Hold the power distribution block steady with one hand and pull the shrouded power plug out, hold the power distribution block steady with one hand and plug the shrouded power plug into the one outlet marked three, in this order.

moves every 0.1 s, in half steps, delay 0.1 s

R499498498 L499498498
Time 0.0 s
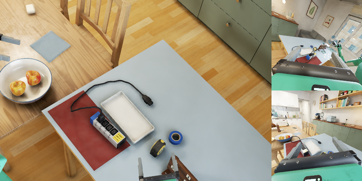C557 R554843402490507599597479512110e517899291 L416823497599507485488468406110e330888451

R492504506497498499500 L510508497503502501500
R483516519493494499500 L529524495507508505500
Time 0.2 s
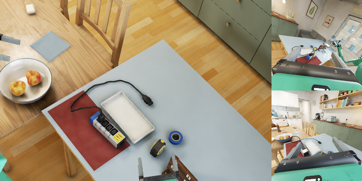C557 R554843402490508599597479512110e517899291 L416823497599507485487469406110e330888451

R471528536488490499500 L551544495511512508500
R459536549483486497500 L568558494512516512500
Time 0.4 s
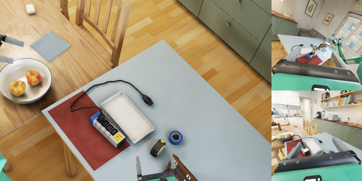C557 R552845405487511599597479515110e518899292 L420827497598510481485471405110e331888452

R452540557480484496500 L578568491516520515500
R452542557480484496460e519492540 L580568490518520514460
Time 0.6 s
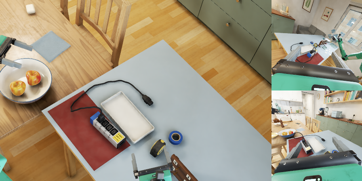C557 R547850411482518597595479522110e520898294 L428834497596515475480475405110e334888454

R454544556481484498460 L578568491518518514500
R454542556481484498460 L577568489516518515500e550498525
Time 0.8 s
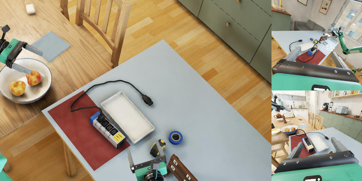C557 R542854417476525594593480529091e522897298 L437841496593522470474480406100e338887457

R454542556480484496470 L576568488516520515500e556498524
R454542556482484495500 L576568488518520514500e558496523
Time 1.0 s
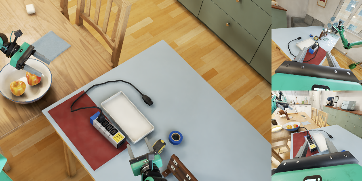C557 R537859424471532590591481536052e524896303 L446849495589529464468484407070e343887459

R455540558483484497500 L577568485518518514500e557494521
R456542557481484498500 L576568483516518515500e561496520
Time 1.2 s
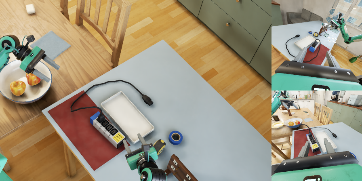C557 R532864430466538586589482543050e526895308 L454857494584536460461488409070e349887461

R458540556480484496500 L574568484516518515500e564494518
R456542557480484496500 L575568481518520514500e567494514
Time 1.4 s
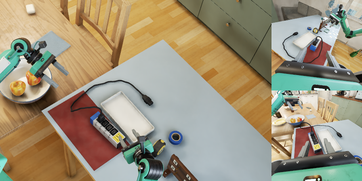C557 R527870438460546579585485551050e527894318 L465866492578544455454492412070e358886464

R456540557480484496500 L575568477518520514500
R458542556480486496500 L574568473518518514500
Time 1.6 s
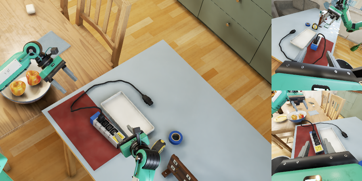C557 R523874443457551575582488556050e528893322 L471872490573549453449494414070e362886465

R460540555481486498500 L573566471518518514500
R460540555481484498500 L571564468518518514500
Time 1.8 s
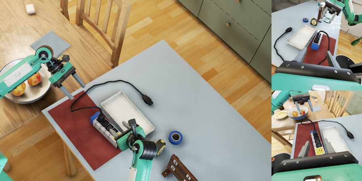C557 R518878449454557568579491561050e528891329 L479880488567556452443497418070e369885466

R463538556482484495500e490480576 L567560463516518515500
R467534551485486496500 L558554463515516513500
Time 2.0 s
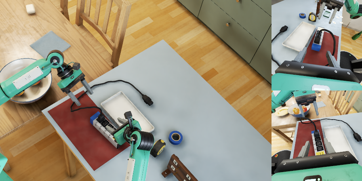C557 R514883456450562561575495566050e528889337 L487887484560562451438499422070e376884467

R473528540488490497500 L546544467513512509500
R480520527490492498500 L533532471510510506500
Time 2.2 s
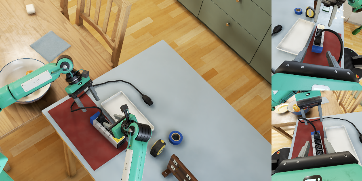C557 R511887461448566555571498570050e526887344 L494893480555568450433500426070e383883466

R487510515495496498500 L517516481506506504500
L506504490
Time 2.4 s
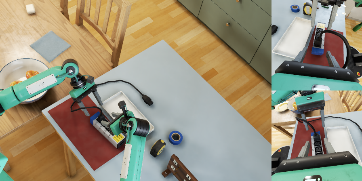C557 R509889464447568551569500572050e526885350 L497896478551570451430500428070e387883466

R500498500500500500500
hold
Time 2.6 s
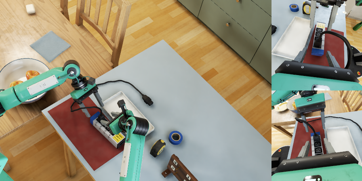C557 R509889464447568551569500572050e526885350 L497896477551571451430501428070e387883466

R499498498
hold
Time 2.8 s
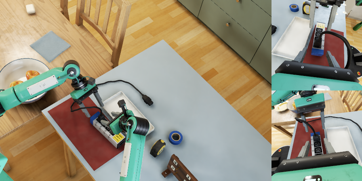C557 R509889465447568551569500572050e526885350 L497896477551571451430501428070e387883466

hold
R498496496 L498496496
hold
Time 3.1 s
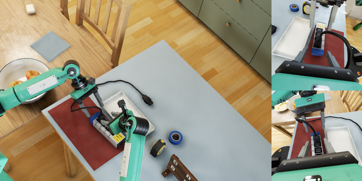C557 R509889464447568551569500572050e526885350 L497896477551571451431501428070e387883466

hold
L500502496
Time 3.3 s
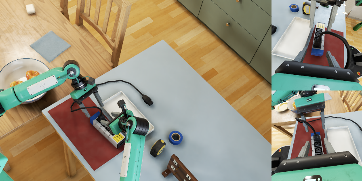C557 R509889464447568551569500572050e526885350 L497896477551571451431501428070e387883466

L506526484e510514484
R497500499 L514552469
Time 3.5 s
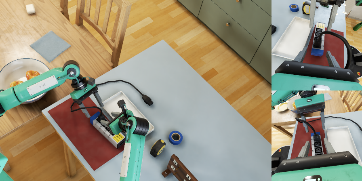C557 R509889464447568551569500572050e526885350 L497897477551571451431501428070e387883466

R493508503 L524564462501500502500
R486516509 L527558465501500502460
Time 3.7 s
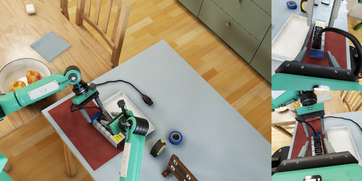C557 R508890465447568551569500572050e525885350 L500906472551571451430500428070e389887461

R480524514 L518534478500500500460
R474530519499502498500 L505510491500500500460
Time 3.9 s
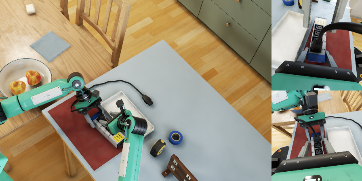C557 R507891466447568551569500572050e525885350 L502910470551571451431500428050e390888460

R470534521 L499504494500500500490
R473534522 L499504494500500500490
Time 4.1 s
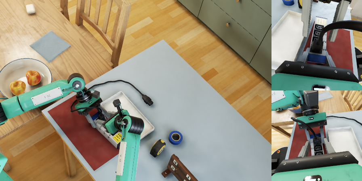C557 R503896469448568551570500572050e522886352 L502910470551571451431500428050e390888460

R481526516 L499504494500500500490
R487514511500500500460 L499506494
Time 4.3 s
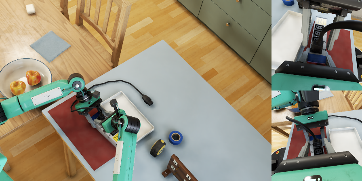C557 R501899471448568551570500572050e521887353 L502910470551571451431500428050e390888460

R493506503500500500460 L499512494
R497500499500500500464e492504506 L499518494
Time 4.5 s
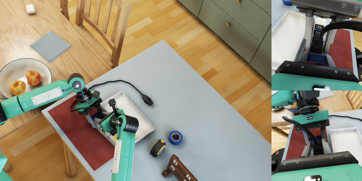C557 R500900472448569551570500571029e520887354 L502910470551571451431500428050e390888460

L499524494
L499528494
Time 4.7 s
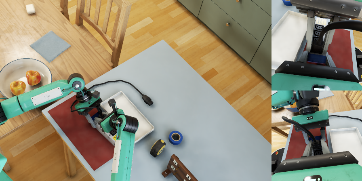C557 R500900472448569551570500571029e519887354 L502910470551571451431500428050e390888460

hold
hold
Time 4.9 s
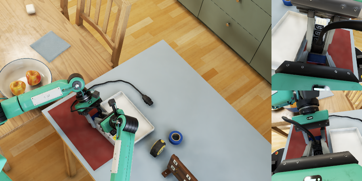C557 R500900472448569551570499571029e519888355 L502910470551570451431501428050e390888460

R499492498
R499484498
R497476499
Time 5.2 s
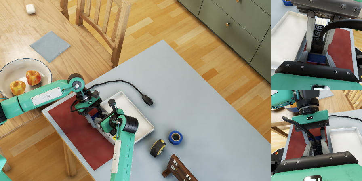C557 R500900472448569551570499571029e519888355 L502910470551570451431501428050e390888460

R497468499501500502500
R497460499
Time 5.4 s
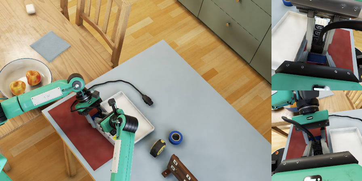C557 R500900472449569550570500571029e519887355 L502910470551570451431500428050e390888460

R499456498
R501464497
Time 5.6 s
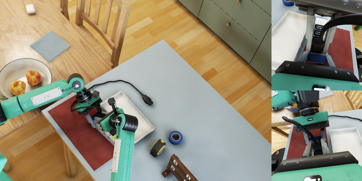C557 R500896472448569551570500571031e520886356 L502910470552570451430500428050e390888460

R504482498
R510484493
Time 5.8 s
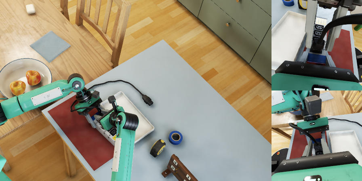C557 R500893472448568551570500571031e521885356 L502910470552570451430500428050e390888460

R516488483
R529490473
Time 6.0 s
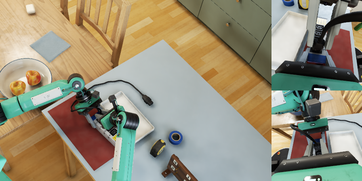C557 R500892471448569551570500571024e521885356 L502910470552570451430500428050e390888460

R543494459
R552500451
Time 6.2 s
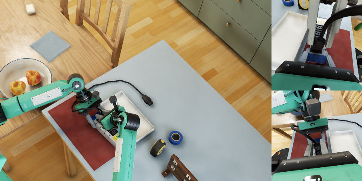C557 R501892470447568551570500572024e522886354 L503910469552570450430501428049e390888459

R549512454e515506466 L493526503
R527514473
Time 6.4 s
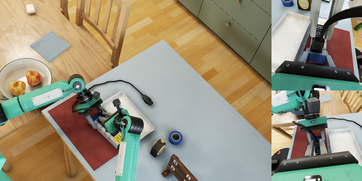C557 R508892464448568552570500571000e525887348 L503910469551570450430500429050e391888459

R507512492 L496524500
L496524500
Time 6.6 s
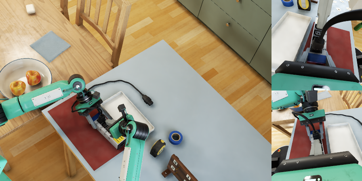C557 R510893462448568552570500571000e525887347 L503910469551570450430500429050e391888459

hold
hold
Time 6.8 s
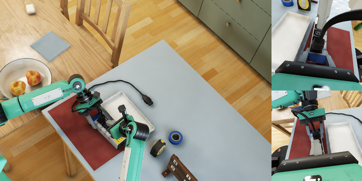C557 R510894462448568551570500571000e525887347 L503910469551570450430500429050e391888459

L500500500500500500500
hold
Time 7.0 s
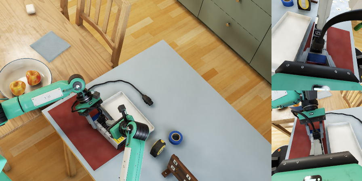C557 R510894462448568551570500571000e525887347 L503910469551570450430500429050e391888459

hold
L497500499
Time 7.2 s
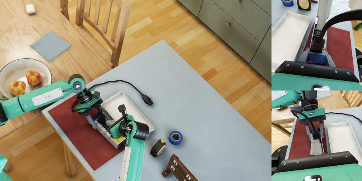C557 R510894462448568551570500571000e525887347 L503910469551570450430500429050e390888460

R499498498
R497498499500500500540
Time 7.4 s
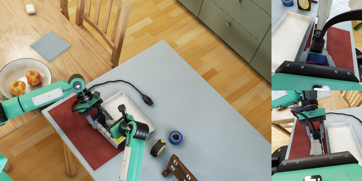C557 R510894462448568551570500571000e525887347 L503910469551570450430500429050e390888460

R497498499500500500540
R499498498500500500536
